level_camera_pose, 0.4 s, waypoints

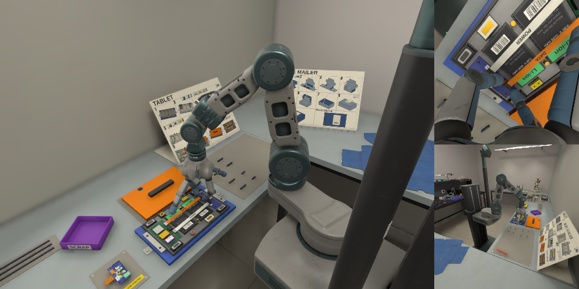R -84 615 687, 0 100 0, -73 0 68, 24, tips 0 -21 157, 125 0 138, 0 21 158, -124 0 138. Base. Camera 1473, -2 52 86, 100 4 0
R479654422500600500427500568024t500500500i500500500m500500500r500500500 B500500500

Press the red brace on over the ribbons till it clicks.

R480654422500600500427500568024
